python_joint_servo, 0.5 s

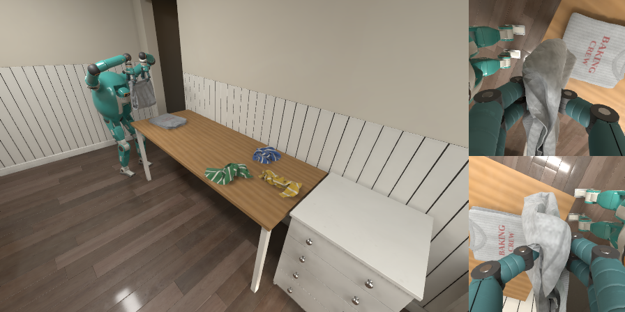R joints 119 55 -71 93 119 -105 -112, 404 -102 1218, 0 0 -100, -100 -2 0, 5, tips 0 -12 144, 12 11 145, -12 11 145. L joints 125 55 -78 92 -57 100 69, 402 90 1220, 0 -2 -100, 100 2 0, 3, tips 0 8 143, 12 -12 146, -12 -11 146. Torso joints 486. Base. Camera 2033 -1623 1666, -28 80 -52, 93 36 5
right.servo_j([2.085, 0.953, -1.239, 1.619, 2.077, -1.827, -1.955])
right.gripper.move(0.005)
right.move_thumb(0.000, -0.012, 0.144)
right.move_index(0.012, 0.011, 0.145)
right.move_middle(-0.012, 0.011, 0.145)
left.servo_j([2.174, 0.958, -1.363, 1.614, -0.992, 1.741, 1.198])
left.gripper.move(0.003)
left.move_thumb(0.000, 0.008, 0.143)
left.move_index(0.012, -0.012, 0.146)
left.move_middle(-0.012, -0.011, 0.146)
torso.move(0.486)
base.move(0.000, 0.000, 0.000)

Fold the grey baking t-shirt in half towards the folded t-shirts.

right.servo_j([2.086, 0.950, -1.240, 1.616, 2.076, -1.828, -1.956])
right.gripper.move(0.000)
right.move_thumb(0.000, 0.005, 0.135)
right.move_index(0.012, -0.002, 0.140)
right.move_middle(-0.012, -0.002, 0.140)
left.servo_j([2.173, 0.961, -1.363, 1.613, -0.993, 1.742, 1.196])
left.gripper.move(0.000)
left.move_thumb(0.000, -0.007, 0.135)
left.move_index(0.012, 0.003, 0.140)
left.move_middle(-0.012, 0.002, 0.140)
base.move(-0.035, -0.050, 0.051)
